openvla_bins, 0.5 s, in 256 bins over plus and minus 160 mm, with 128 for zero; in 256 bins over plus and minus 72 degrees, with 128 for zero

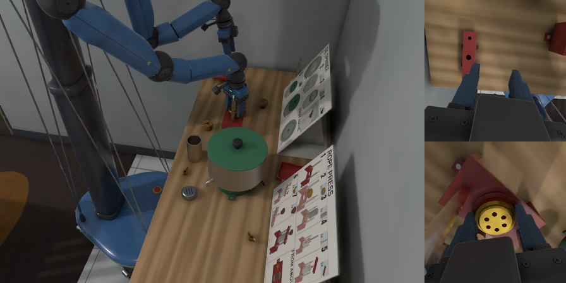R 91 -130 1524, 1 70 71, 65 54 -54, 57. L 77 -386 1626, 19 73 66, -28 68 -68, 45. Base. Camera 1083, 0 -70 -71

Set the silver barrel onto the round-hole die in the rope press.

128 124 125 128 128 128 189 132 129 128 128 129 128 122 128 128 128
